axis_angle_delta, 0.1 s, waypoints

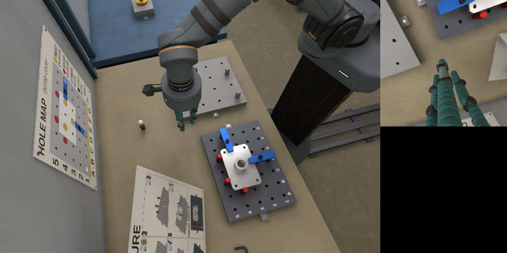R 624 -80 982, 1 -1 -100, -6 100 -1, 31. Base. Camera 792 233 1606, -24 -41 -88, -82 57 -4

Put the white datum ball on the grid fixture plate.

position: 5.3 -5.6 0.1; rotation: 0.16 0.56 -0.82 0.4; gripper: 3.8
base: 0.0 0.0 0.0
